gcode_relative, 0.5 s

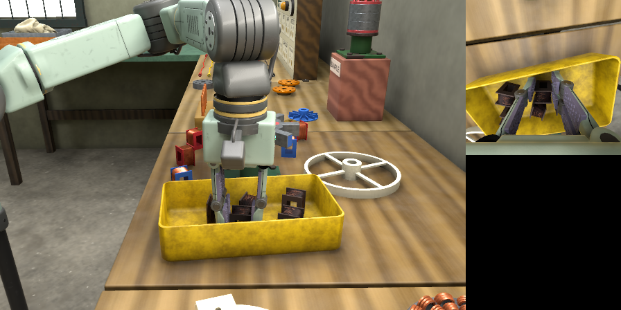R 658 -72 38, 0 0 -100, -100 0 0, 29. Base. Camera 708 -534 328, -12 92 -38, 99 12 -1

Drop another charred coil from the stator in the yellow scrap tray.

G91 G1 X0.2 Y-0.3 Z-0.6 A0.0 B0.0 C0.0 S40.1
